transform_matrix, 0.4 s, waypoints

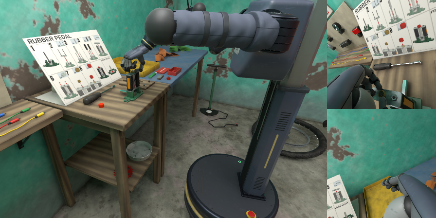R 512 -287 1089, 65 50 -57, 64 -76 7, 96, tips 15 -12 123, 21 106 124, 4 106 125, -13 107 122, -28 104 102. L 569 75 917, 6 2 -100, -90 -44 -7, 7, tips 17 -31 106, 18 -62 108, 6 -43 71, -10 -41 63, -22 -40 57. Base. Camera 271 870 1190, 16 -86 -48, -98 -20 3
right matrix: 0.401 0.641 0.654 0.512 0.412 -0.764 0.497 -0.287 0.818 0.071 -0.570 1.089; gripper: 0.096; thumb: 0.015 -0.012 0.123; index: 0.021 0.106 0.124; middle: 0.004 0.106 0.125; ring: -0.013 0.107 0.122; little: -0.028 0.104 0.102
left matrix: 0.437 -0.897 0.063 0.569 -0.899 -0.437 0.024 0.075 0.006 -0.068 -0.998 0.917; gripper: 0.007; thumb: 0.017 -0.031 0.106; index: 0.018 -0.062 0.108; middle: 0.006 -0.043 0.071; ring: -0.010 -0.041 0.063; little: -0.022 -0.040 0.057
base: 0.000 0.000 0.000

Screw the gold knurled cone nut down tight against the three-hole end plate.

right matrix: 0.400 0.642 0.654 0.512 0.412 -0.764 0.497 -0.286 0.818 0.071 -0.570 1.089
left matrix: 0.439 -0.897 0.060 0.569 -0.899 -0.437 0.033 0.075 -0.004 -0.069 -0.998 0.917; gripper: 0.002; thumb: 0.017 -0.036 0.106; index: 0.018 -0.057 0.108; middle: 0.006 -0.043 0.074; ring: -0.010 -0.041 0.066; little: -0.021 -0.039 0.060
